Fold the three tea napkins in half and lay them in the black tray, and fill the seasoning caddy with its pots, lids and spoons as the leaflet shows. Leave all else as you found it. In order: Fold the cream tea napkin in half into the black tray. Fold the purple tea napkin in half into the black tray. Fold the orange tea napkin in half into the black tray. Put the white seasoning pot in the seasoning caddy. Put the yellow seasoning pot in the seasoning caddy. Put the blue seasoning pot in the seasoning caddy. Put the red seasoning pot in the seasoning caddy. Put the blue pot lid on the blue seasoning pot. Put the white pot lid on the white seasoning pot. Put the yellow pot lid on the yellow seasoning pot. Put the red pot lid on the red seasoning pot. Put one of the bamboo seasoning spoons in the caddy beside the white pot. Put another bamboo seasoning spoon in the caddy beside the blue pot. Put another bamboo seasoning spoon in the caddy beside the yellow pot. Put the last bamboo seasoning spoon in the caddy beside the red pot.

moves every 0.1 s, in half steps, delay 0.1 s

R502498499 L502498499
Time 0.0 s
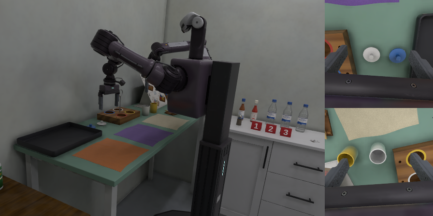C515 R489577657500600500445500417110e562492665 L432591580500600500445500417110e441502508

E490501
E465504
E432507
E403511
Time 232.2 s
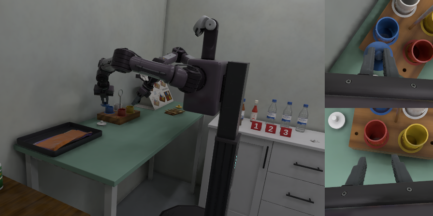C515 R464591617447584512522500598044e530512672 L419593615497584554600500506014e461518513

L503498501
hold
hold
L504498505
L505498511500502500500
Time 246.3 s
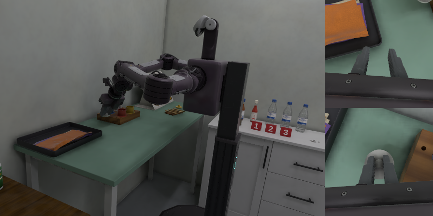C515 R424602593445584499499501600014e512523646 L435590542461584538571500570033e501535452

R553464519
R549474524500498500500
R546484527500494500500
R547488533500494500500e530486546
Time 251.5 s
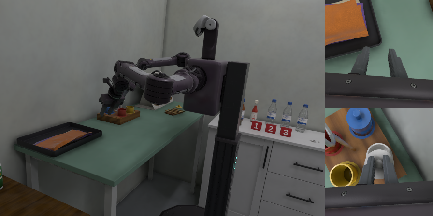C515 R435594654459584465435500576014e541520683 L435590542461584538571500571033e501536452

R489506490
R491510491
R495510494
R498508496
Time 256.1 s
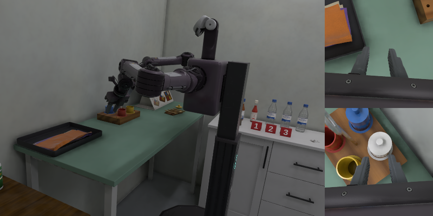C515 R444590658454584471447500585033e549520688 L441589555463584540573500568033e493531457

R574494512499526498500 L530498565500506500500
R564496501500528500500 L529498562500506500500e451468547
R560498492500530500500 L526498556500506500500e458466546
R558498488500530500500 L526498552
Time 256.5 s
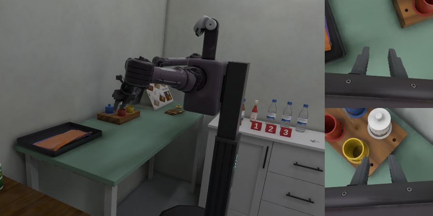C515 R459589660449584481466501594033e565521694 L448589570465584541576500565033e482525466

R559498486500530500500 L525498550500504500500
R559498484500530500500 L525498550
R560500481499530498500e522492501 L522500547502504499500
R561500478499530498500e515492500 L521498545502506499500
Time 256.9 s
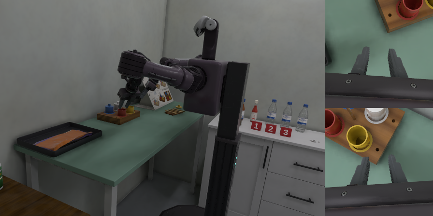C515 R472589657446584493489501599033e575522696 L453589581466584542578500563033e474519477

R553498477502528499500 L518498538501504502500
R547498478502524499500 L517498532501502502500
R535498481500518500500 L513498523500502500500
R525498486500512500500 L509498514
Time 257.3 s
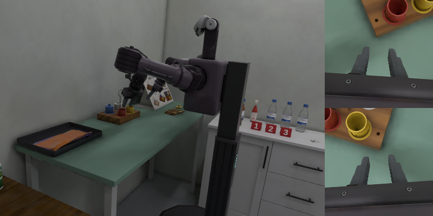C515 R483589653446584504508500600033e578521696 L456589589467584543579500561033e469516486

R514498491 L505500506500502500500
hold
hold
L501498497
hold
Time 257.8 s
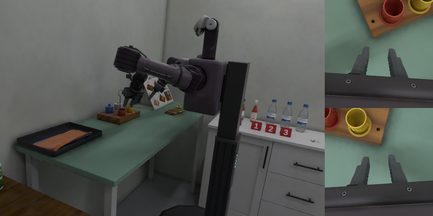C515 R485589651446584506512500599033e577521696 L457589591468584543580500560033e468516489

hold
R501500497
hold
hold
R501498497
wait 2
B500499498
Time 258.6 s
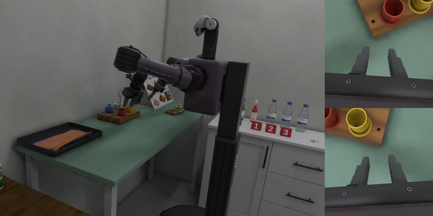C515 R485589651446584506512500599033e577521696 L457589591468584544580500560033e468516488

B502497490
B503495479
B505492468
B507489459
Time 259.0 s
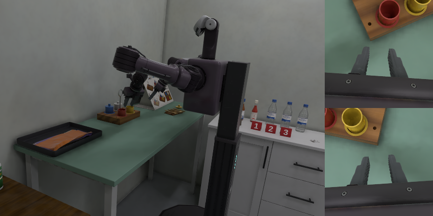C515 R488589654447584508515500599033e581520697 L458589595469584545582499557033e466516493

B508486450
B509484442
B510482436
B510481430
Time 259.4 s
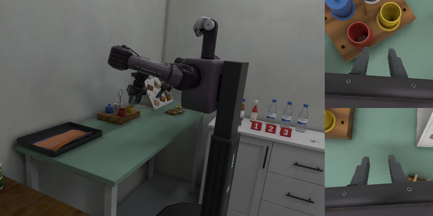C515 R502589673448584516530500596033e600521701 L463589619476584549590499544033e456516516

B510480426
B511479423
B512479422
B511479422
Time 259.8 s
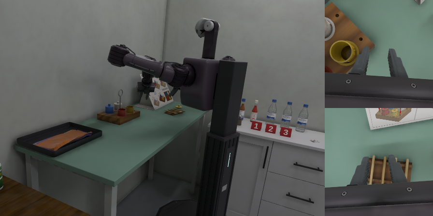C515 R528589697453584527550500587033e630521701 L478589652488584553597500523033e449516554

B511479424
B511480428
B510482433
B509483439
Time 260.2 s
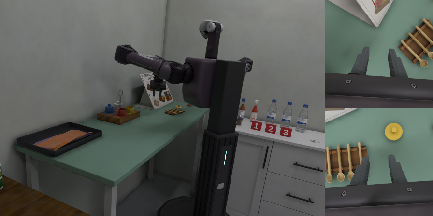C515 R560589714460584537569501573033e661521695 L502589682500584554600500500033e450516593

B508485446
B507488455
B505491464
B504493474
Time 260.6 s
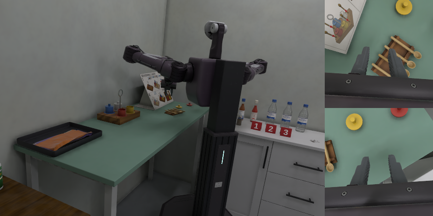C515 R586589722467584543580501560033e681521686 L523589700509584553599500483033e456516621

B502496485
hold
hold
R490498514 L504498507 B500500500
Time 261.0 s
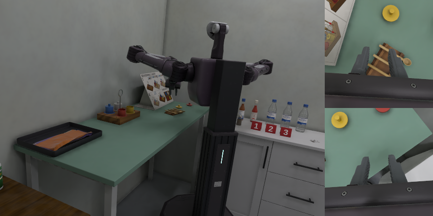C515 R594589723469584545583501556033e687521682 L530589705512584553598500478033e459516630

R481498536 L514500525
R474502557500502500500 L524502540
R468504568 L530502548500502500500
R464502569500502500500 L528502547
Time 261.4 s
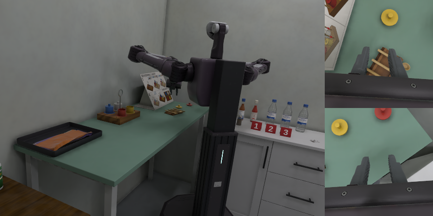C515 R590589730470584545583500555033e683520686 L532589710512584553598500478033e462515635

R466500563502502501500e454492531 L525502544
R469500558502502501500 L524504540
R472502555502502501500 L523506538502502501500
R473504551502502501500 L521508535
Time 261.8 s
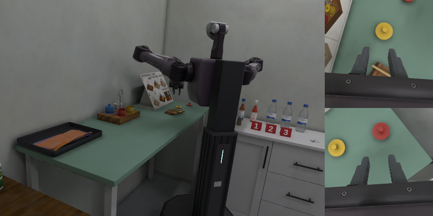C515 R583590746471584545584500554033e673519693 L538590721513584552597500477033e469515645

R475506545500502500500 L517510534
R476508541500502500500 L516512532
R479508538502502501500 L513512527
R483510531502502501500 L512512524e517504519
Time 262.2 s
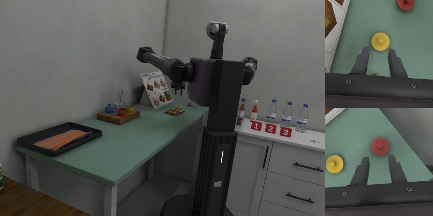C515 R577592757471584546585500553033e665519698 L542593729513584553597500476033e474516651

R485514525 L511516522502502501500e517506519
R486526521500502500500 L509528519e515514519
R489542518 L506540516
R492550514 L503546513
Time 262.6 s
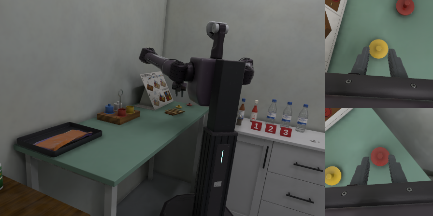C515 R573596763472584546586500552033e659521700 L545597734513584553597500476033e478518655

R493550510 L502546509
R496540505 L501536504
R498526501 L501524502
R499512498 L500512500
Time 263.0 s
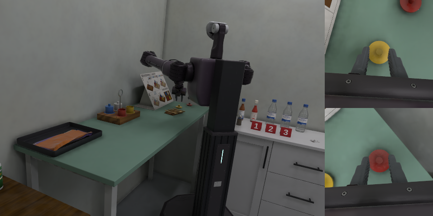C515 R572607766472584546586500551033e656526702 L545607737513584553597500476033e479523658

hold
hold
hold
R500506500 L502504499
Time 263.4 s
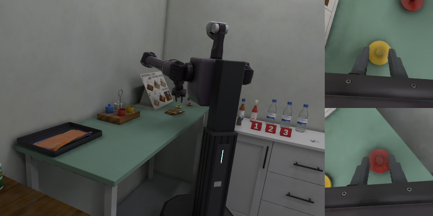C515 R572609766472584547586500551033e656527702 L545609737513584553597500476033e480524658

R499514502 L504512501
R497522503 L503522503499500498500
R496526505e482508505 L503528503
R497526503 L503528503500500500500
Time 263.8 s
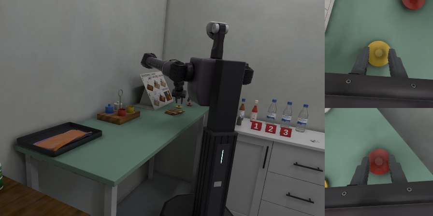C515 R571613767472584546586500551033e655529703 L546613738514584553597499476033e480526659

R498522501502500501500 L501524502
R498518499 L502516501
R498512499 L502510501
R498504499
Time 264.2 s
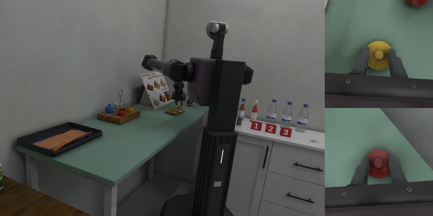C515 R571618768472584547586500551033e653531703 L546617739514584553597500476033e482529661

L499500498
hold
hold
R501498498500500500467 L501498498500500500467
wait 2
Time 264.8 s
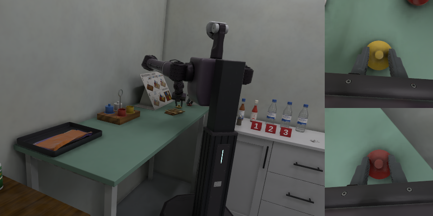C515 R571618768472584547586500551033e652531704 L546618739513584553597500476033e482529661

hold
hold
hold
hold
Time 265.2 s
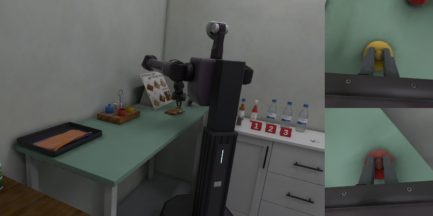C515 R571618768472584547586500551014e652531704 L547618739514584553597500476014e482529661

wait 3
R501492498 L499494498
R501486498 L499486498
R499478498 L501478498
R499474496 L501474498
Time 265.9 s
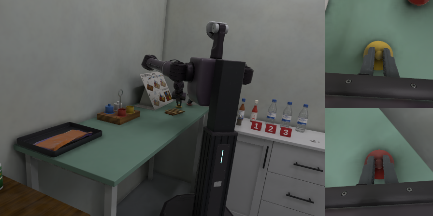C515 R571617768472584547586500551014e653530704 L546616739514584553597500476014e482528661

R501468496 L499470498
R501466496 L499468498
R499466496 L499468498
R500468494 L499468496500498500500
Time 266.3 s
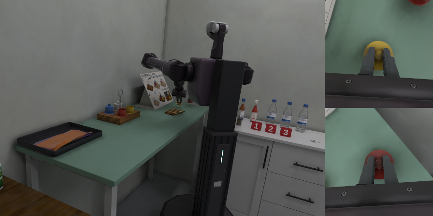C515 R571611768472584547586500551014e654528703 L546611739513584553597500476014e481526660

R501470490 L496468493500496500500
R504470485 L495470488502496501500e499480496
R506468479501502498500 L492470483502496501500
R508470473 L491470481500496500500
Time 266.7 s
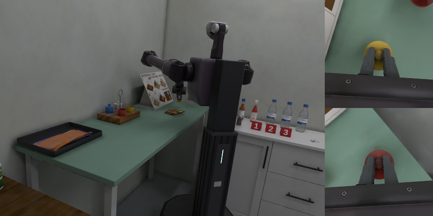C515 R571604766472584547586500551014e656525702 L545604738512584554598500478014e480522658

R507470469500502500500 L488472478500496500500
R510474465 L487474473500496500500
R513476460500502500500 L484474468500496500500
R513474454 L483476464500496500500
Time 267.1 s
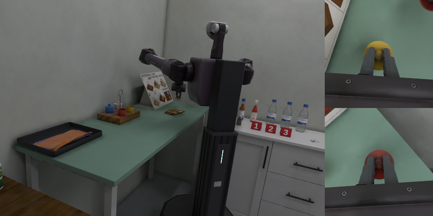C515 R573598759473584548587500550014e659522701 L543598733510584554598500481014e477518655

R515476446e520484489 L480478459500496500500
R518480443500502500500 L479478457500496500500
R517482440 L478482454500496500500
R519484439498502499500 L478484454500496500500
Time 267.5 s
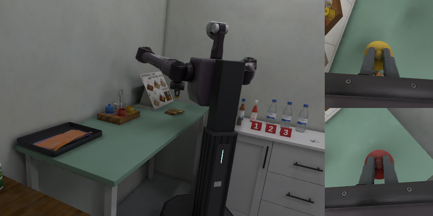C515 R577593748473584548587500549014e665519698 L538593724509584554599500484014e472516649

R519488439 L478488454
R517490440 L478490454498498499500
R516492442500502500500 L477492456498496499500
R517494447 L480494459
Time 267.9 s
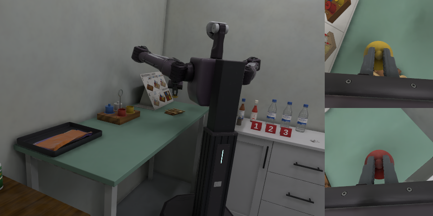C515 R581591735474584548588500548014e671518695 L533591715508584554599499486014e466516641

R516494450 L484496462499498502500
R512496456e506490493 L484496467499498502500
R513498462 L485496471500498500500
R509498467 L488498476
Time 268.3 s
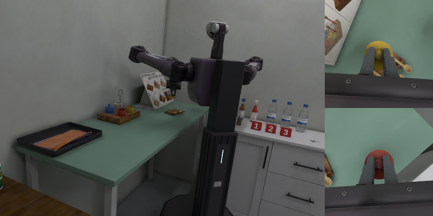C515 R584590725474584548588500547014e674517693 L529590707506584554599500488014e462516635

R507498475500502500500 L491500481500498500500
R505498483 L494500486
R503498490 L498498491
hold
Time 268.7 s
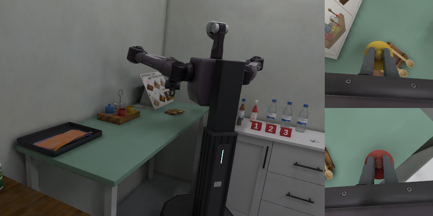C515 R585590720475584548589500547014e675517692 L527590704506584554599500489014e460517631

hold
hold
B500500502
B499502510
B497504520
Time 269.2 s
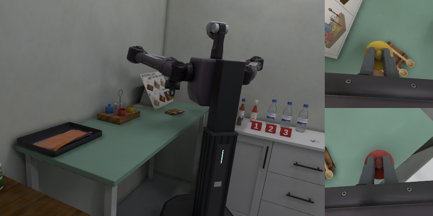C515 R585590720474584548588500547014e674516692 L527590703506584554599500490014e460516631

B496505531
B495507541
B493508550
B492510557
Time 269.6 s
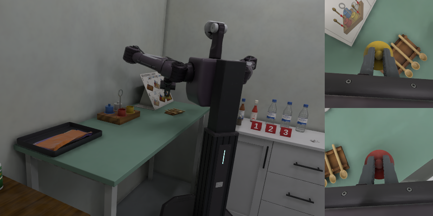C515 R570590717469584545583500556014e664516697 L515590694500584554600500500014e456516618

R500498496 B491511564
B491511569
B490512574
B489513577
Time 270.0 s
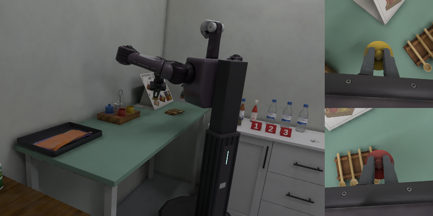C515 R543590706461584538570500571014e641516706 L493590673489584553598500520014e451516588

B489513578
B489512578
B490512577
B490512574
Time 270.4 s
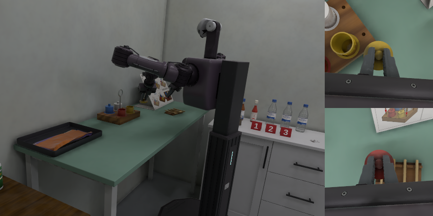C515 R518590689454584529553500584014e610516710 L476590646478584550592500540014e454516550

B491511569
B491510563
B492509556
B494508548
